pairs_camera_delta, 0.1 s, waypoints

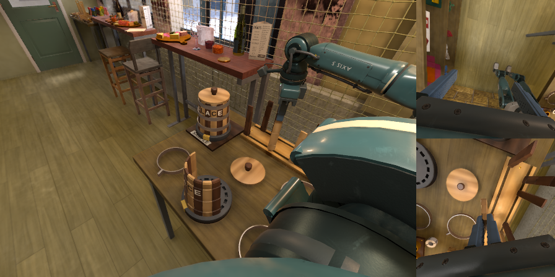R 235 -73 606, 1 74 67, 30 -64 71, 7. L -534 171 -2, 0 75 66, 73 -45 51, 110. Base. Head -43 41. Camera 1424, 0 -75 -66

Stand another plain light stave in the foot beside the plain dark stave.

R: position x=-79 y=+57 z=-59 rotation rx=-0.9 ry=-25.3 rz=-22.1 grip=-7 | L: position x=+0 y=+0 z=+0 | base forward=+0 left=+0 turn_left=+0.0 | head pan=+0.1 tilt=+0.0
